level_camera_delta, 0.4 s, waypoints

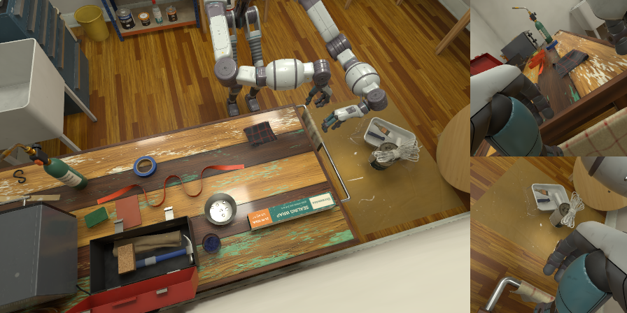R 437 1124 892, -31 94 -12, 93 33 18, 45, tips 21 26 153, 30 91 154, 6 90 155. L 507 1134 737, -31 94 -16, 90 35 27, 45, tips 21 -26 153, 30 -91 154, 5 -90 155. Base. Camera 1192, 0 90 44, 100 0 0

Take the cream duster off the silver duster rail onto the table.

R519508509498496502499t500501500i500499500m500500500 L500500500500500500499t500500500i500501500m500500500 B500500500
